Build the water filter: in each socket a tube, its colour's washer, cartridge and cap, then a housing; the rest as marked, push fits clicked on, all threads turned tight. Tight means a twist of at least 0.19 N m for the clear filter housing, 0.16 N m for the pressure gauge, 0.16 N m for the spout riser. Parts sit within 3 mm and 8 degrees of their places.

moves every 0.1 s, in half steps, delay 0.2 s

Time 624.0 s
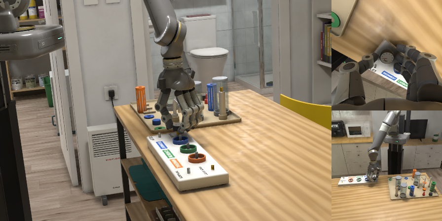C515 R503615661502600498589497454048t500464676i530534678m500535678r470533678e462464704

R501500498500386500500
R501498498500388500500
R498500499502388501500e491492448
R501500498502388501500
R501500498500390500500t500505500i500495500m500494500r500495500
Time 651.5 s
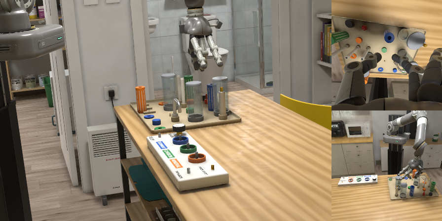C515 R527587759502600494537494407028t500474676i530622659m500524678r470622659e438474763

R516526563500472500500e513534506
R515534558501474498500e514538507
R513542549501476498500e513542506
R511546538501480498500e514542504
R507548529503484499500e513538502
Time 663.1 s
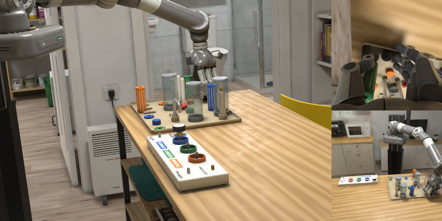C515 R532624798502600496543495410042t500466676i530531678m500531678r470531678e447516765

hold
Rt500504500i500496500m500496500r500496500
Rt500512500i500490500m500489500r500489500
Rt500503499i500499500m500499500r500499500
Rt500502500i500498500m500498500r500498500
Rt500501500
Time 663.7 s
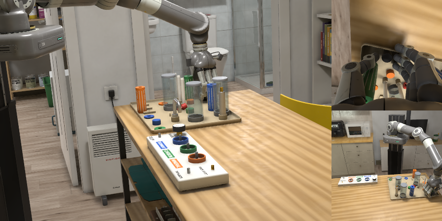C515 R531624798502600496543495410030t500472676i530525678m500525678r470525678e447516765

Rt500505499i500497499m500496499r500496499
Rt500503500i500497500m500497500r500497500
Rt500504500i500496500m500495500r500495500
Rt500499500i500496500m500501500
Rt500502499i500501500m500499499r500501500
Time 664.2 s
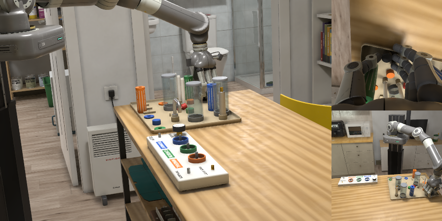C515 R531624798502600496543495410027t500474676i530523678m500524678r470523678e447516765

Rt500505498i500500499m500498499r500500499
Rt500508498i500500499m500496499r500499499
Rt500506498
Rt500506499i500499500m500494499
Ri500498500r500499500
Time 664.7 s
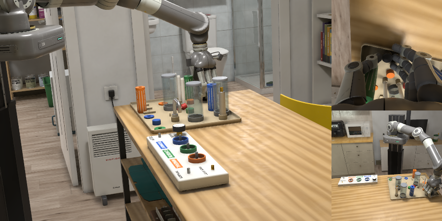C515 R531624798502600496543495410026t500477675i530522677m500525678r470521677e447516765

Rm500493498r500499500
Rm500492498r500498500
R500498500i500499500
R500488500
R500472500t500506498i500499500
R499446497
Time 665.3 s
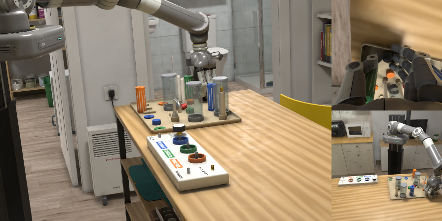C515 R532623798502600496543495410025t500477675i530520677m500525678r470519677e446515765

R499424494e487444513
R498404482e480426513
R497392465e476410508
R492394442499500502500e476406501
R489408421
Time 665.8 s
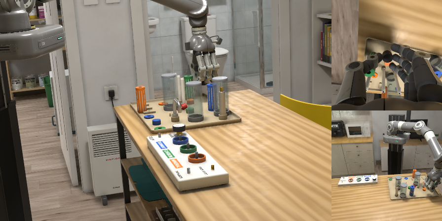C515 R531602794503600496543495410025t500477675i530519677m500526678r470519677e441496768

R489432404
R489452390
R488472380
R487484377
R486494379e504460472
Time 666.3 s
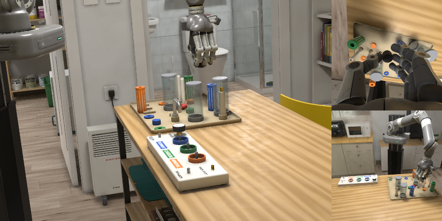C515 R528584767503600496543496410025t500477675i530519677m500526678r470519677e437473763

R485500380
R486504379497500501500
R486504376
R485502378
R485502380
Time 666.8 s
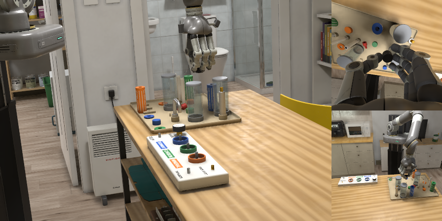C515 R524584734502600496543495410025t500477675i530519677m500526678r470519677e440463753

R486502379t500505499m500491498e524484453
R487502377e523488450
R486502379e525488447
R485502380
R486502379
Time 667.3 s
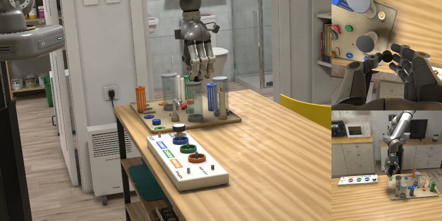C515 R520585700502600496543495410025t500477676i530519677m500525679r470519677e447458738

R486502379498500499500
R486502379
R485502380
R486502379e524508434
R486502379
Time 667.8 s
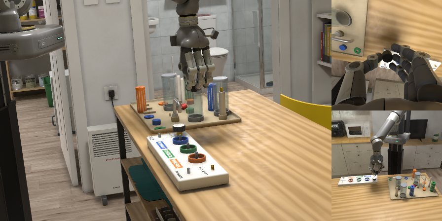C515 R517586666503600495543495410025t500477676i530519677m500525679r470519677e454456719

R486502379
R486502379498500499500
R486502379
R485502380
R485502380e515526426
